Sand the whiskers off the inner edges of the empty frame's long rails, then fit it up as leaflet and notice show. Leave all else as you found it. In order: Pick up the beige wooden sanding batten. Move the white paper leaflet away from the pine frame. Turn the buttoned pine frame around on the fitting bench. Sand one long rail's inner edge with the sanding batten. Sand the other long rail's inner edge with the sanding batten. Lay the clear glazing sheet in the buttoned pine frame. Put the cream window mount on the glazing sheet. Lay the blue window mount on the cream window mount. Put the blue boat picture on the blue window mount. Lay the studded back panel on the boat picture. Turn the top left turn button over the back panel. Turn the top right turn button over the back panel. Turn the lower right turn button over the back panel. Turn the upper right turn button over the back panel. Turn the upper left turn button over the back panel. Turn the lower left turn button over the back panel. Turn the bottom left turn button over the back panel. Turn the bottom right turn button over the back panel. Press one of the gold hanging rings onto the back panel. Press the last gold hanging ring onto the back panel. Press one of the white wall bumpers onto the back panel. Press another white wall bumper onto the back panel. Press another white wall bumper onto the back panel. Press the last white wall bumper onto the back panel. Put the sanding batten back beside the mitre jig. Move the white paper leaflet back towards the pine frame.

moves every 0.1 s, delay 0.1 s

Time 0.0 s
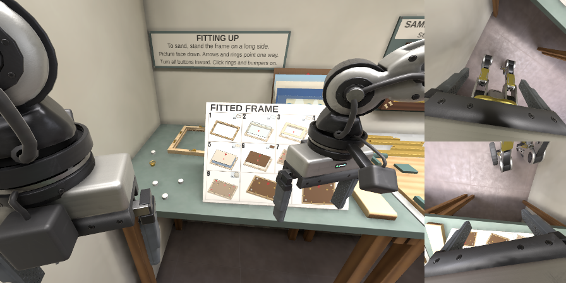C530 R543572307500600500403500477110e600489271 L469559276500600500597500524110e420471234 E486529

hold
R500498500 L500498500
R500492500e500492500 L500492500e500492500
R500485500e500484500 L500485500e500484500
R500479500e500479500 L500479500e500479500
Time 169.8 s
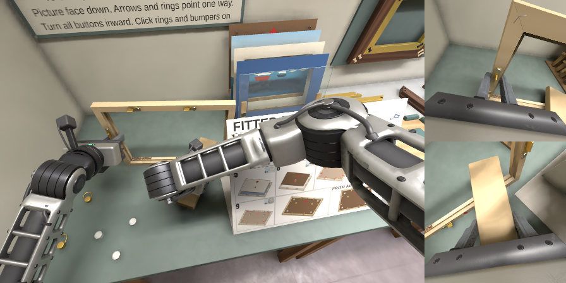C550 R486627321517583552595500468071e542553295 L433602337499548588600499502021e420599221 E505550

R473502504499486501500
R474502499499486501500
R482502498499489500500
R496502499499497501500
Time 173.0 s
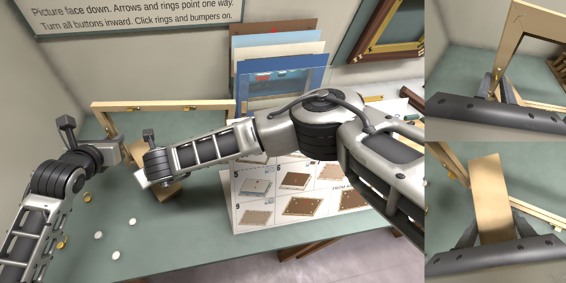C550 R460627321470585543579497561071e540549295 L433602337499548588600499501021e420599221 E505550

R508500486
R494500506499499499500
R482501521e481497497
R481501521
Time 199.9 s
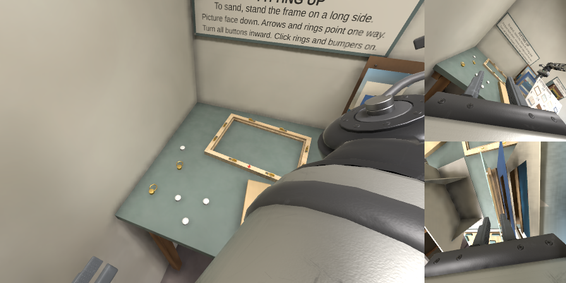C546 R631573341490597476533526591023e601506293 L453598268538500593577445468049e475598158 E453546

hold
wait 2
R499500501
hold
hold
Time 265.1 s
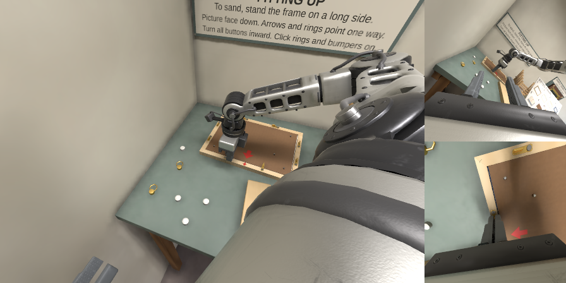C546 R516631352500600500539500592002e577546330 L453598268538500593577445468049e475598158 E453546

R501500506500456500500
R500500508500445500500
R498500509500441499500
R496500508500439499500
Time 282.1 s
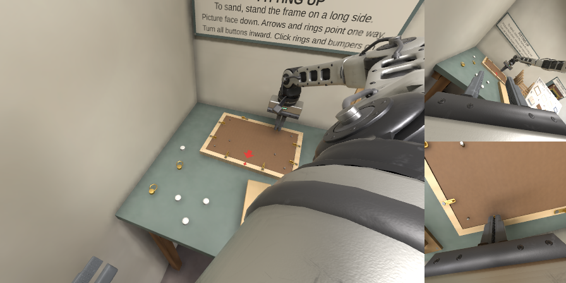C546 R566630388500600500406500534017e581539328 L453598268538500593577445468049e475598158 E453546

hold
R500499500500502500500
R500494500500512500500
R499488501500524500500
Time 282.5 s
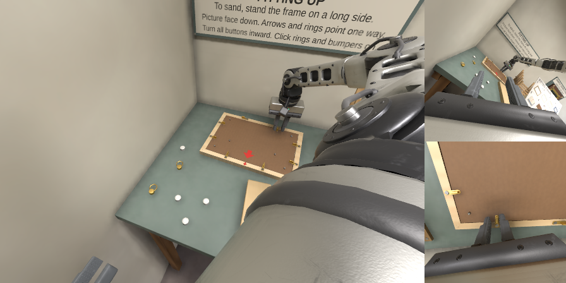C546 R566631388500600500403500524019e581539328 L453598268538500593577445468049e475598158 E453546

R490487505500537500500
R479491511500547500500
R464495520500551500500e479520512
R453497527500552500500e465526518
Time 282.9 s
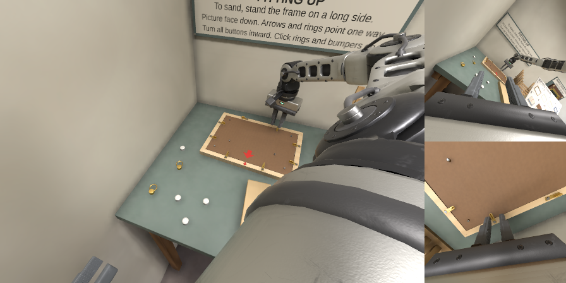C546 R562626391500600500427500568019e580539328 L453598268538500593577445468049e475598158 E453546

R447498531500552500500
R449501529500552500500
R460504523500552500500
R472506516500548500500
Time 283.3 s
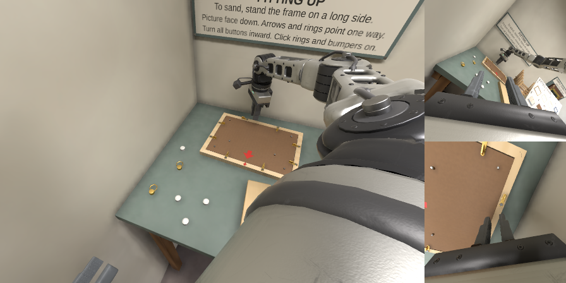C546 R541626403500600500495500600019e561551336 L453598268538500593577445469049e475598158 E453546

R486505508500530500500
R496502503501511500500
hold
hold
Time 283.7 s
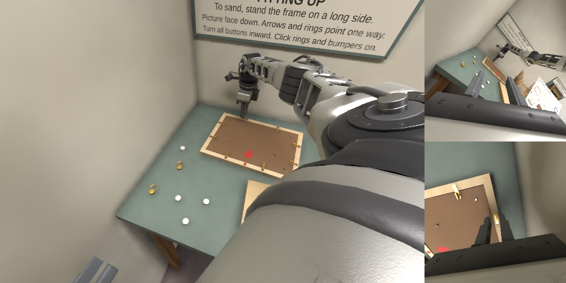C546 R534627407500600500540500592019e549553339 L453598268538500593577445469049e475598158 E453546

R500505500
R500509500
R500510500
R500508500500499500481
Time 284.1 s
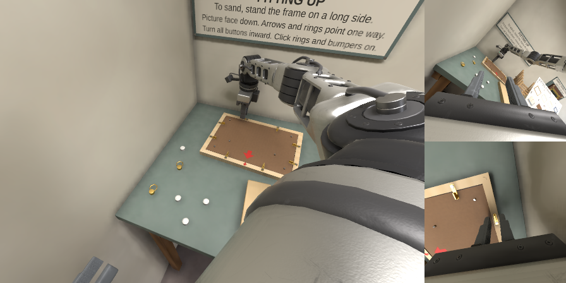C546 R534630407500600500540500592019e547555339 L453598268538500593577445468049e475598158 E453546

hold
R500501499500495500500
R500500497500476500500
R500500494500456500500
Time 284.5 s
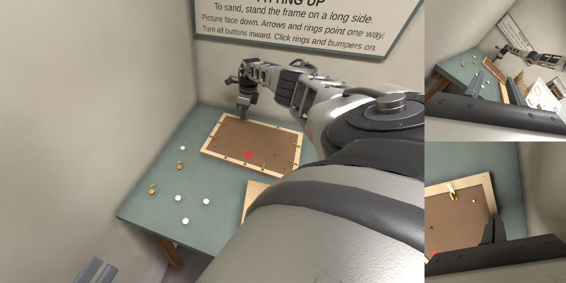C546 R534631407500600500537500593002e546555339 L453598268538500593577445468049e475598158 E453546

R501500492500445500500
R502500491500441500500
R504500492500440500500
R506500493500440500500
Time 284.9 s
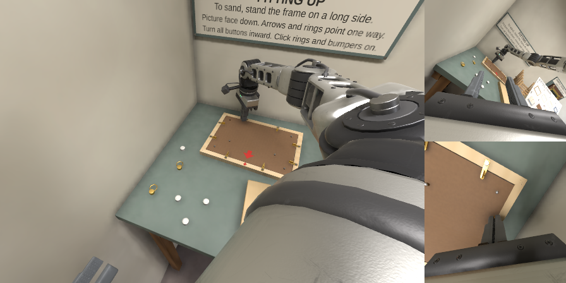C546 R534631403500600500454500589002e555554337 L453598268538500593577445468049e475598158 E453546

R507500494500441500500
R508500496500446499517
R505500498500466499500
R502500499500487500500
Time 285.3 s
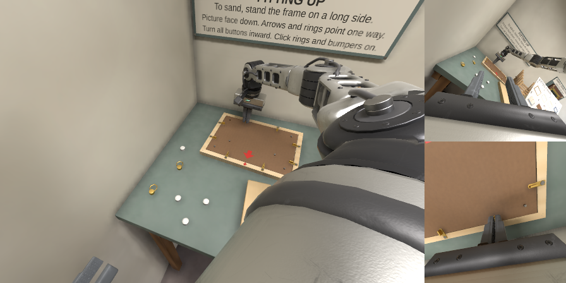C546 R536631401500600500406500534017e559553337 L453598268538500593577445468049e475598158 E453546

hold
R500499500
R499494500
R500487501
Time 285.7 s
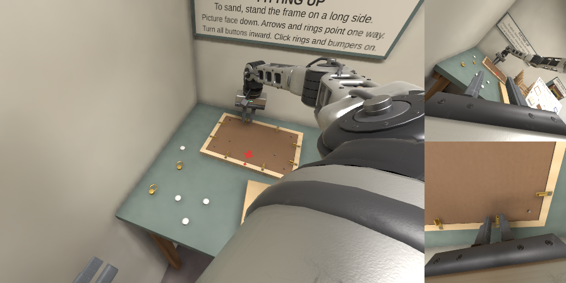C546 R537631401500600500403500523019e559553336 L453598268538500593577445468049e475598158 E453546

R500482501
R499481499500501500500
R490485491497505500500
R478489482493512500506
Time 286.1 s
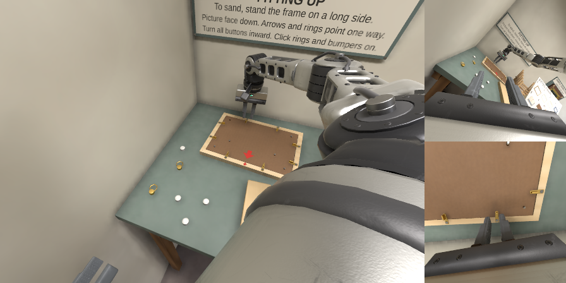C546 R536624401500600500403500525019e562549336 L453598268538500593577445468049e475598158 E453546

R460487469487521501500
R447483458482528501505
R441481454480532501500
R442481455481534500500
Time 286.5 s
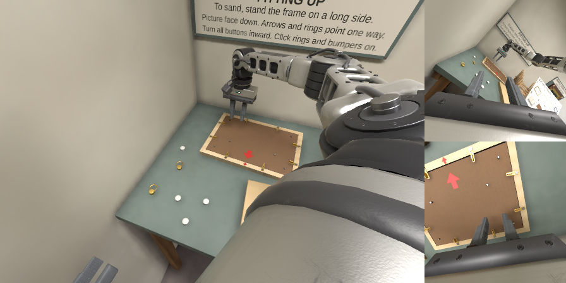C546 R518617386495598480416507554030e558550338 L453598268538500593577445468049e475598158 E453546

R450484463484536498500
R459489473487539494500
R470495484490541490500
R479498492492542487500
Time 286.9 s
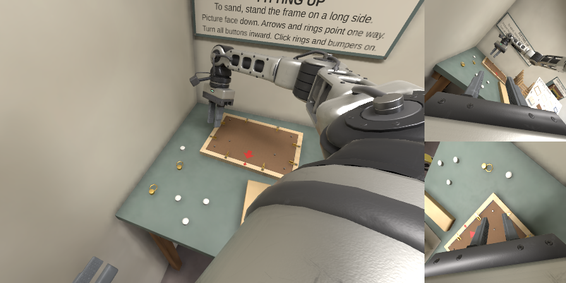C546 R499612373486593465451524584030e555551338 L453598268538500593577445468049e475598158 E453546

R485500496494543485500
R486501497494543484500
R486502498494543484500
R486502499495543484500
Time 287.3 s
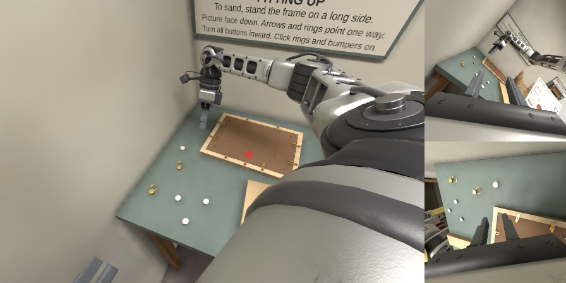C546 R492611370483592466515537592030e552552339 L453598268538500593577445468049e475598158 E453546

R487501498495543484500
R487501496495542484500
R484504489498538486500
R480506481501534488500
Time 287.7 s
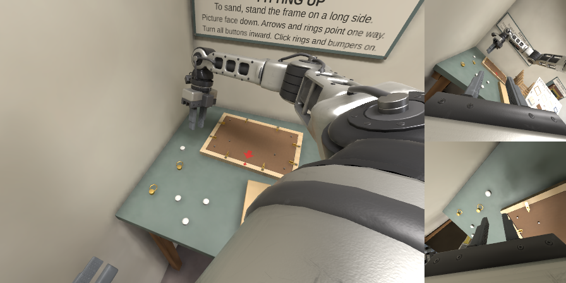C546 R485612369485594469578530554030e548553339 L453598268538500593577445468049e475598158 E453546

R478509470505528491500
R475512460509523493500
R473514454511520494500e496506499
R472515450512518494500e485508500
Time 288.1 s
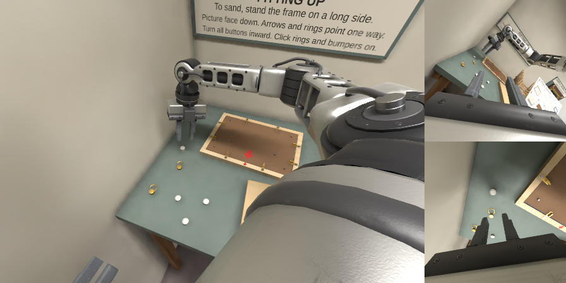C546 R475616354488598484596515522030e548555339 L453598268538500593577445468049e475598158 E453546

R471515449513516494500
R471514449513516495500
R472514449513517495500
R474514451512516495500
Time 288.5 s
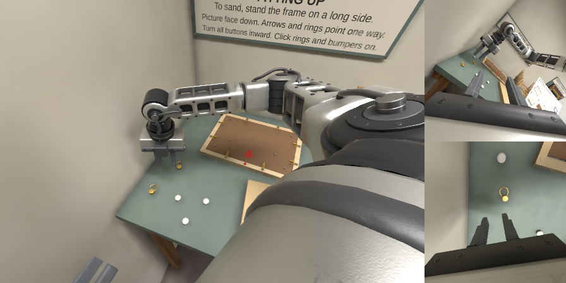C546 R464622335494600503600506503030e538560338 L453598268538500593577445468049e475598158 E453546

R478511460510513496500
R485507472507510497500
R492504486504506498500
R498502496
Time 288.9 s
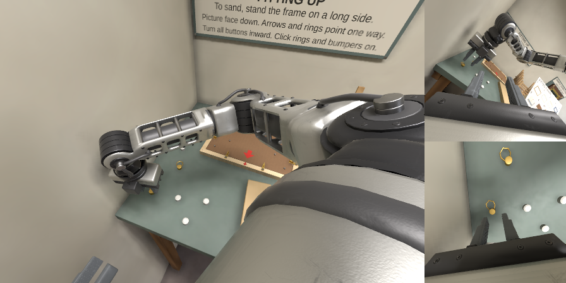C546 R454626318503598518599500484030e521568333 L453598268538500593577445468049e475598158 E453546

R500500500
hold
R500500500
R500503502500499500500
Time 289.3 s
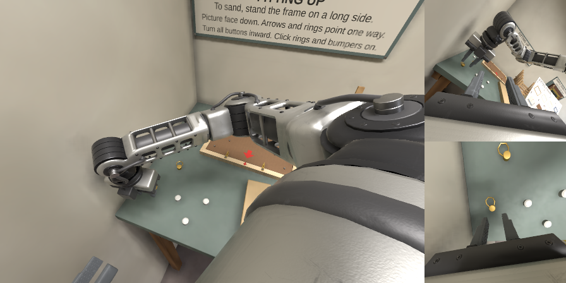C546 R454627317504598520598500482030e519568332 L453598268538500593577445468049e475598158 E453546

R500507504500498500500
R500513506500497500500
R499516508500496500500
R500515508500496500500
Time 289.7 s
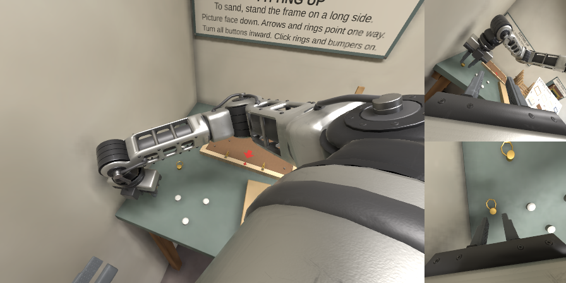C546 R454631319503598520599500486030e519569332 L453598268538500593577445468049e475598158 E453546

R500511506500497500500
hold
R500501501500499500470
R500500500
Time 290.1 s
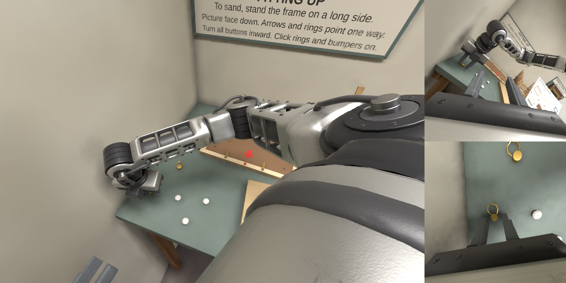C546 R454635321503598520599500489027e520570331 L453598268538500593577445468049e475598158 E453546

hold
hold
R500499499
R499494497
R499488495
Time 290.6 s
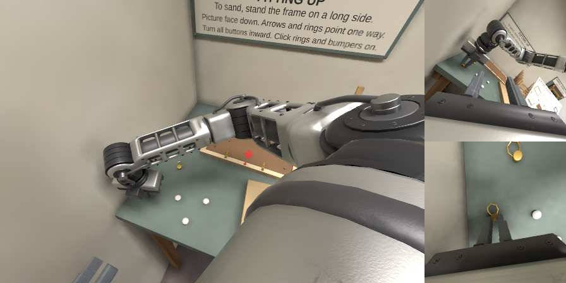C546 R454634320503598520599499490013e520570331 L453598268538500593577445468049e475598158 E453546

R502482493499495499500
R507478494497487498500
R515479500495475495500
R521484506493464493500
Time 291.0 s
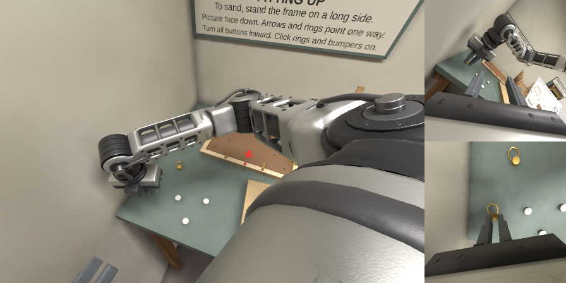C546 R457625318502599516599496510013e523565334 L453598268538500593577445468049e475598158 E453546

R524487508492459492500
R526487509492458491500
R526487509492457491500
R526487511492458492500
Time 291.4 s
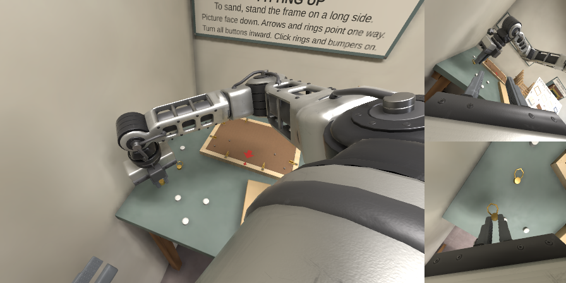C546 R466620322506599508579490560013e530559338 L453598268538500593577445468049e475598158 E453546

R528487516491462494500
R529486524490468498500
R530485534488476503500
R532484543486484507500
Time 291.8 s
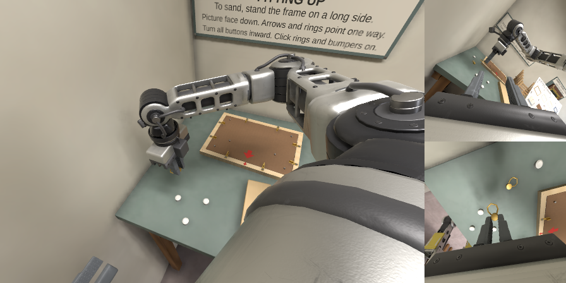C546 R478614330510600498538498593013e542552341 L453598268538500593577445468049e475598158 E453546

R534484551485491510500
R534484556484495511500
R534485555485494511500
R532488550488491512500
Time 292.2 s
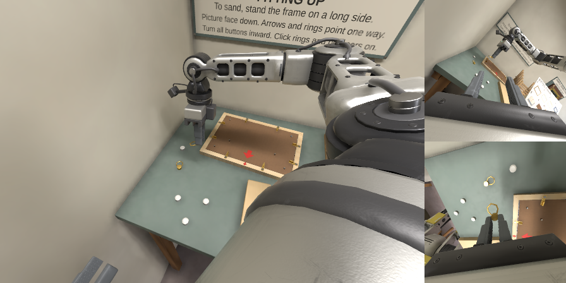C546 R495606355494596473523527594013e562544338 L453598267538500593577445468049e475598158 E453546

R529496541493483511500
R526504531498475510500
R522513520504467509500e498500501
R520520513508461510500
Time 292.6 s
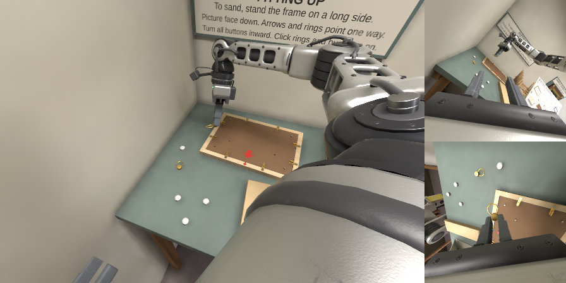C546 R505606368490593465493534594013e562544338 L453598267538500593577445469049e475598158 E453546

R519522511510458510500
R518523510511458510500
R517522510511458511500
R516521509510460510500
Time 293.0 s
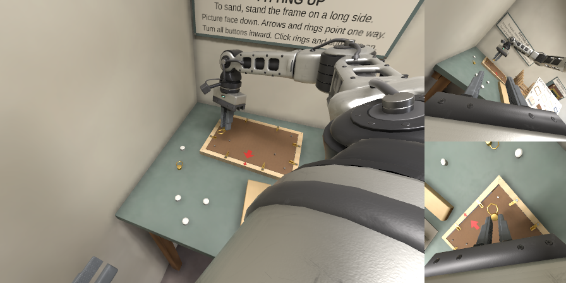C546 R513616373494597475435516575013e564544337 L453598267538500593577445468049e475598158 E453546

R513517508508467508500
R509512506506476506500
R505506503503488503500
R501502501501496501500
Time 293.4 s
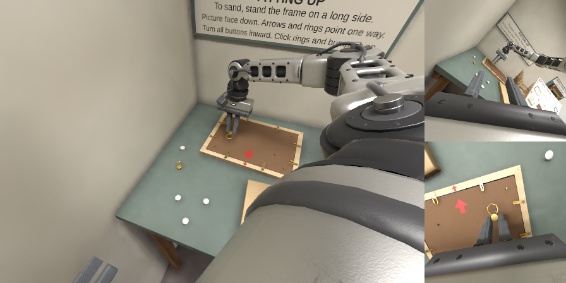C546 R518622376493598482409501541013e568545335 L453598268538500593577445468049e475598158 E453546

R500500500
hold
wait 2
R499505498
R498510497
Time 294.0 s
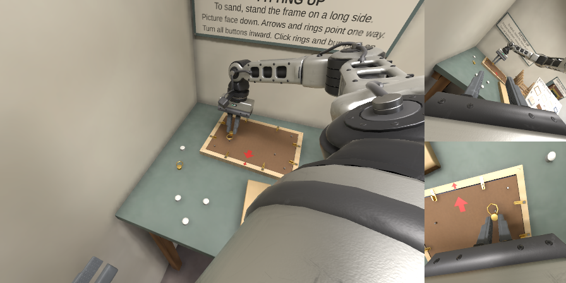C546 R518623376492598482408500540013e568545335 L453598268538500593577445468049e475598158 E453546

R497514497
R498516497
R499514498
R500512499
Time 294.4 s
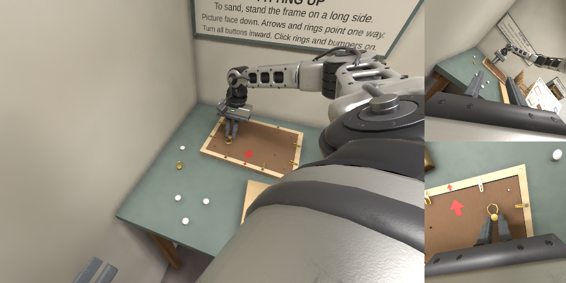C546 R517628375493598482408500540013e567547335 L453598268538500593577445468049e475598158 E453546

R500512500
R500515500
R500518500
R501520499
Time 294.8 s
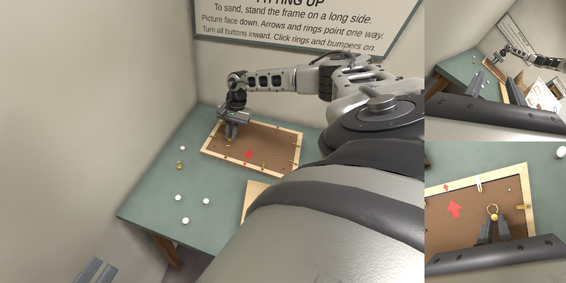C546 R517630376492598482408500540013e565548336 L453598268538500593577445468049e475598159 E453546

R500520499
hold
R500517499
R500513499
R500507499
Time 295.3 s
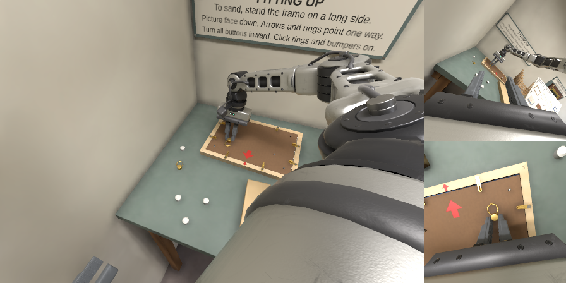C546 R517631376492598482408499540013e565548336 L453598268538500593577445468049e475598159 E453546

R500501499
R500497499
R500494499
R500494500
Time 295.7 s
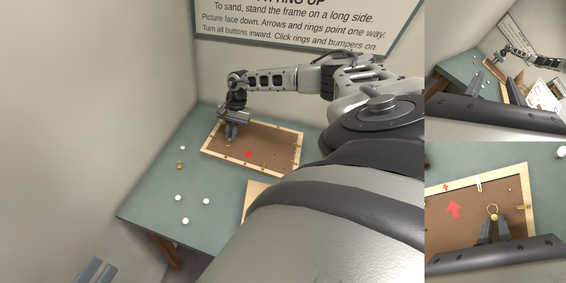C546 R517630375492598482408500540013e566548335 L453598267538500593577445469049e475598158 E453546

hold
hold
hold
R500500500
R500501500
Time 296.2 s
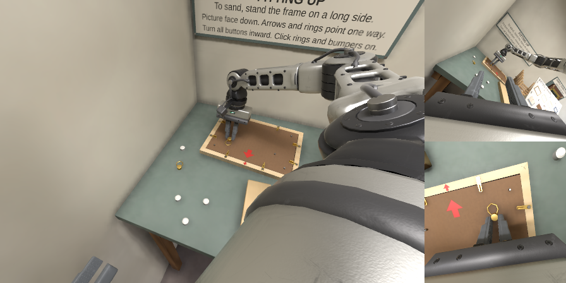C546 R517629375492598483408500540013e567547335 L453598267538500593577445468049e475598158 E453546

R500502499
R500503499
hold
R500500500500500500512
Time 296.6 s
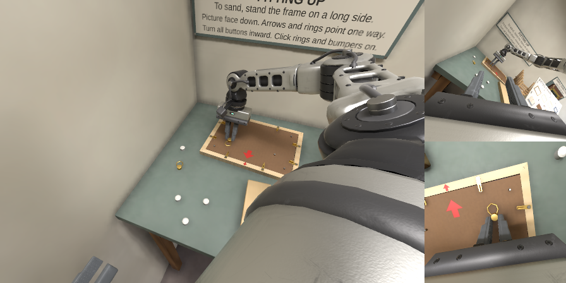C546 R517630375493598482408500540013e566548335 L453598268538500593577445468049e475598158 E453546

hold
hold
hold
R501499500500500500503
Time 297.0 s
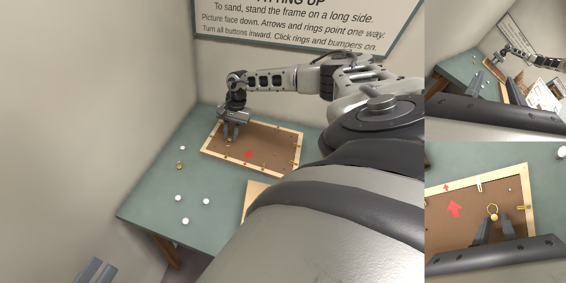C546 R517630375493598482408500540025e566548335 L453598268538500593577445468049e475598158 E453546

R501494500
R500487500500500500503
R499483500
R499483499
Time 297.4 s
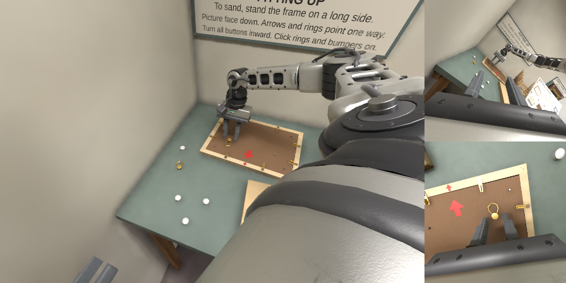C546 R517626375493598482408500540031e567546335 L453598268538500593577445468049e475598158 E453546

R493488494498499500500
R485493488496497500500
R471495477494495499500
R459494468494493499500e481504507
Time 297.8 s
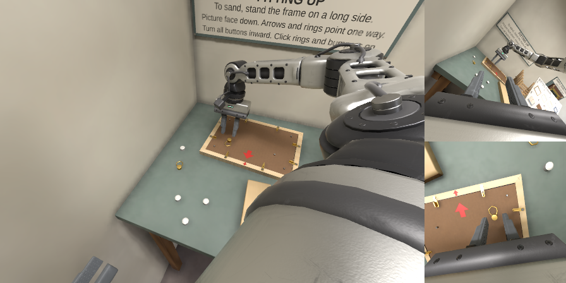C546 R513622371493597479407502537031e565546336 L453598268538500593577445468049e475598158 E453546

R452497464498490499500
R450502464504487500500
R449509466509485502500
R449513468513485503500
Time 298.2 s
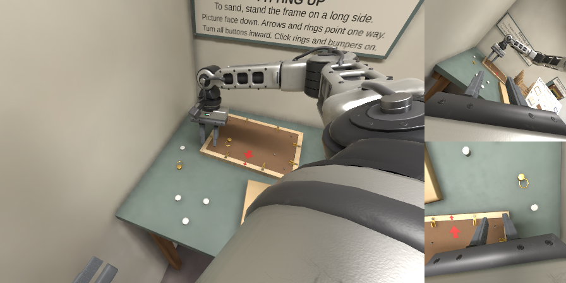C546 R495621358498597477403503524031e558548338 L453598268538500593577445468049e475598158 E453546

R453514471515485501500
R460512476515487499500
R477507486510492499500
hold
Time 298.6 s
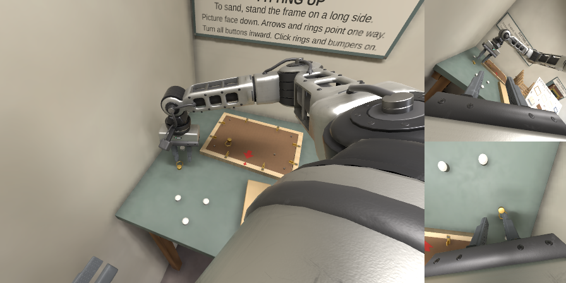C546 R475626345500600497400500503031e545554340 L453598268538500593577445469049e475598158 E453546

R500500501
hold
R500501500
R500503500500499500500
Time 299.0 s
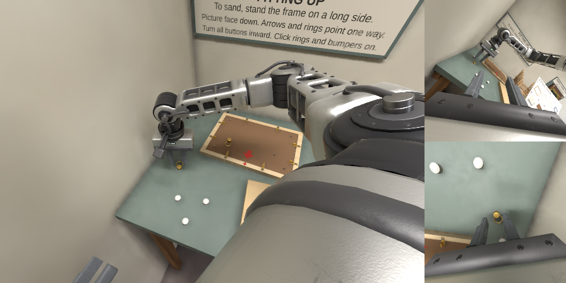C546 R473627344500600500400500500031e543555340 L453598268538500593577445468049e475598158 E453546

R500507500
R500513499500497500500
R500518498500496500500
R499516498500496500500
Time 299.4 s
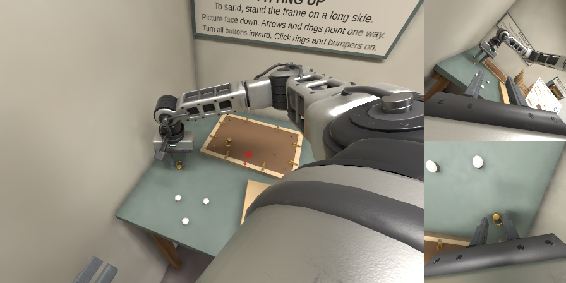C546 R473630344500600500400500498031e542556339 L453598268538500593577445468049e475598158 E453546

R499511499500497500500
hold
R500502500500499500468
hold
